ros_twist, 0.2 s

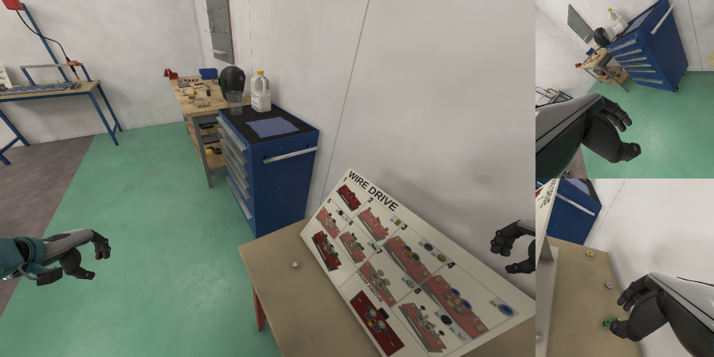R 291 -538 219, 1 0 -100, 87 -49 0, 28, tips 15 25 124, 24 68 125, 6 68 125. L 408 371 165, 0 1 -100, -100 0 0, 33, tips 16 -23 125, 24 -70 126, 7 -70 126. Base. Camera 131 -9 600, 79 -9 -61, -11 -99 0

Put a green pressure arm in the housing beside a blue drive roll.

right_twist: {linear: {x: 0.029, y: -0.058, z: -0.006}, angular: {x: 0.00, y: 0.00, z: -0.70}}
right_gripper: {position: 0.027}
right_thumb: {thumb_x: 0.000, thumb_y: 0.000, thumb_z: 0.000}
right_index: {index_x: 0.000, index_y: 0.000, index_z: 0.000}
right_middle: {middle_x: 0.000, middle_y: 0.000, middle_z: 0.000}
left_twist: {linear: {x: 0.000, y: 0.000, z: 0.000}, angular: {x: 0.00, y: 0.00, z: 0.00}}
left_gripper: {position: 0.032}
left_thumb: {thumb_x: 0.000, thumb_y: 0.000, thumb_z: 0.000}
left_index: {index_x: 0.000, index_y: 0.000, index_z: 0.000}
left_middle: {middle_x: 0.000, middle_y: 0.000, middle_z: 0.000}
cmd_vel: {linear: {x: 0.000, y: 0.000}, angular: {z: 0.00}}
